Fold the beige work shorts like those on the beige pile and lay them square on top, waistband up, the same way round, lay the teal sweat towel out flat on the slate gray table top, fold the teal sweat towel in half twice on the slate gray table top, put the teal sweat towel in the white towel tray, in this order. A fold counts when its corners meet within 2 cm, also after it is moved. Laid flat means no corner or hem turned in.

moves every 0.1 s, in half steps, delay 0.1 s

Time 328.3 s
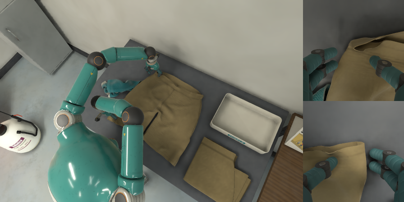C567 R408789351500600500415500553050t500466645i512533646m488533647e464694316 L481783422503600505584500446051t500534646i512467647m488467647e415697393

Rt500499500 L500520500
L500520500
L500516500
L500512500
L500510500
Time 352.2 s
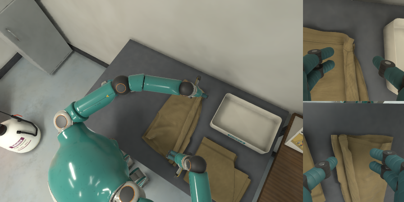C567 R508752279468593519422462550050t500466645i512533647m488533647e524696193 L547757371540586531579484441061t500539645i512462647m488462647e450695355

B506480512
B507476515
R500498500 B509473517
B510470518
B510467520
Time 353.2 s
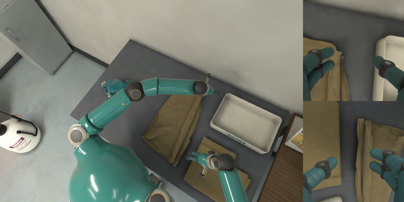C567 R534752278465593515416462539050t500466645i512533647m488533647e560696195 L561757374536586536586485451061t500539645i512462647m488462647e466695347

B511467520
B510470519
B509473517
R498500500 B507477515
B506481512
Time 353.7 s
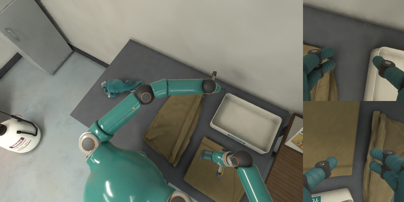C567 R549752280464593512414462533050t500466645i512533647m488533647e581696198 L569757377533586539589485458061t500539645i512462647m488462647e476695343

B504485509
B503490506
B502495503
L498500500498500500500
hold
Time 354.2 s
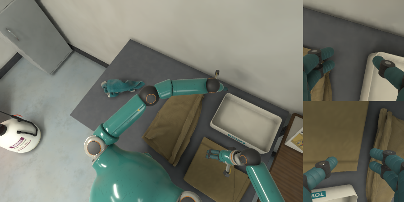C567 R555752280464593511413462530050t500466645i512533647m488533647e590696200 L572757378532586540591485461061t500539645i512462647m488462647e481695341

L498500500
hold
hold
hold
Rt500499500i500501500m500501500 L498500500498498500500t500501500i500499500m500499500
R494498499500494498500t500491500i500509500m500509500 L484498498494492503500t500509500i500491500m500491500
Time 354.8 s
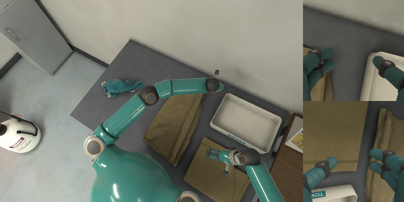C567 R555752280464593511413462530050t500466645i512533647m488533647e590696200 L572757378532587539591484461061t500539645i512462647m488462647e481695341

R490496497499488494500t500482500i500518500m500518500 L469496496488486503500t500518500i500483500m500482500
R486494498499486492500t500476500i500524500m500525500 L455492495484482504500t500523500i500476500m500475500
R482494498499486494500t500473500i500525500m500525500 L445494496482482504500t500527500i500473500m500473500
R479494496499486494500t500475500i500526500m500526500 L437492495484482504500t500520500i500483500m500484500
R477492495501486494500t500482499i500518499m500518499 L431490494485482506500t500513499i500488499m500488499
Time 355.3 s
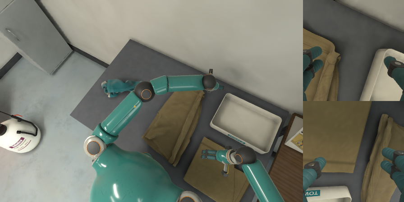C567 R552751280467594508408466522097t500442646i512556647m488556647e591696203 L562756378525591533595483475108t500563646i512438648m488438648e475691345

R475490493501486494500t500492499 L425490495485482506500
R475490493499486494500t500497499 L421490493484480504500
R473490495499486494500t500499500i500501500 L416490492482480504500
R473490495499488494500 L416490492483482506500
R471492493499488494500 L416490492485482506500e438470517
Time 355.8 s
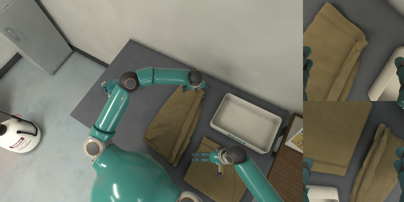C567 R546749278472596504404472509126t500425645i512574646m488574647e592695207 L541754376516596523599485495126t500576645i512426647m488426646e459681353

R471492495499486494500 L416490490485482506500t500499500
R471490497499486494500 L418490485483482506500
R471490497499486494500 L420492485483482506500
R471492497499486494500 L426494484484482504500
R470494499499486492500e510510555 L431494482484482504500
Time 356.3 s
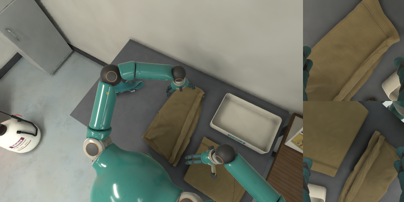C567 R538746277478598500402478497126t500424645i512574647m488574647e594694215 L518751372509599510599490514126t500575645i512426647m488425646e441674358

R470494501499486492500e517542579 L441494481485482506500
R472496505499486494500e521570592 L449494478483482506500
R475498507500486496500e513568593 L459496475483482506500
R473498509502486496500e502550584 L467498472484482504500
R471502511502484496500e491530580 L474502469490482501500
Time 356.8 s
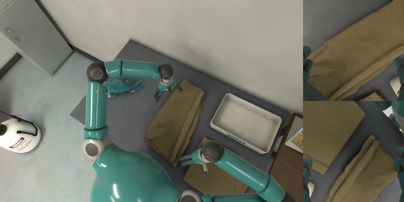C567 R530745277485599497403485484126t500424645i512574647m488574647e598705236 L502750366504600496595497532126t500575645i512426647m488425646e428672360

R472506515502480496500e490518570 L478504466494482499500
R472512519502476496500 L479510462496482498500
R471516524502476496500 L479514460496482496500e470508505
R469522528504476498500 L479516460496482496500e470508505
R467528530504476498500 L477522460496482496500
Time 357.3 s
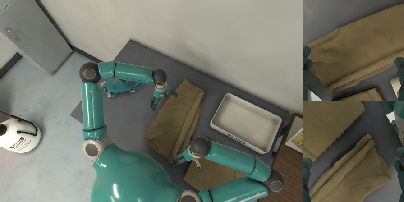C567 R522747282489599496407489465126t500424645i512574647m488574647e594711256 L496752356507599490588499548126t500575645i512426647m488425646e420672360

R469530532502478496500 L479524458496482496500
R470532534502478496500 L479524458496482496500e478508505
R468534536504478498500 L479526460496482498500e479514509
R468536536504476498500e473510545 L479528462496482498500e483514508
R470536534504476498500e474496539 L481530462496482496500e486508504
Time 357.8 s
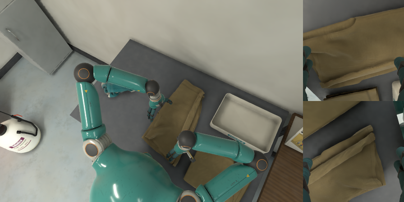C567 R514756291493600497417493445126t500424645i512574647m488574647e587718273 L490758345512599488578498562126t500575645i512426647m488425646e414673361

R472534533504478498500e472504537 L484526464496482496500e490500499
R473532531504478498500 L484526466496482496500
R475530529504476496500 L484526468496482496500e489510505
R477528527502476496500 L485522472496482496500e487518510
R481524524502478498500 L487520475496482496500e491514507
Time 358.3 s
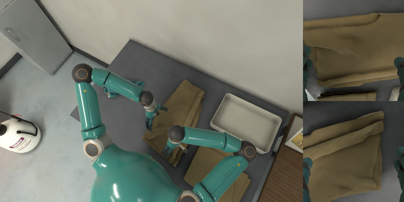C567 R505766301498600498433497426126t500424645i512574647m488574647e577721285 L485767334518597486565499576126t500575645i512426647m488425646e410676362

R484520520504478498500 L490516481496482496500
R487516514504478498500 L492512485496484496500
R493508507502486498500 L495506491498490498500
hold
hold
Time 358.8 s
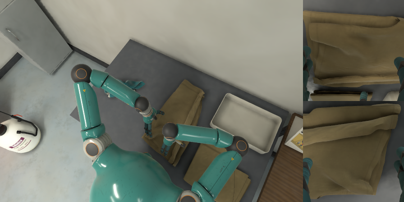C567 R502770305500600500446500416126t500424645i512574647m488574647e574723288 L483770330522597486554500584126t500575645i512426647m488425646e409677362

hold
R502510504 L502512504
R503524508 L507526507
R503534512 L509534511
R503538512 L510538513
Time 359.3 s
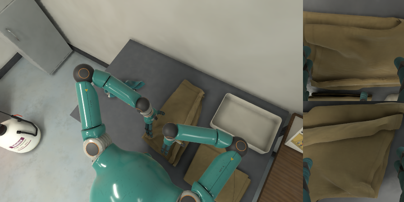C567 R502773306500600500446500416126t500424645i512574647m488574647e574725288 L484774331522597486554500584126t500575645i512426647m488425646e410678363

R503538510 L507538511
R501532508 L505534507
R500526504 L502526504
R500520502 L502520500
R500518500 L500516500e514502500
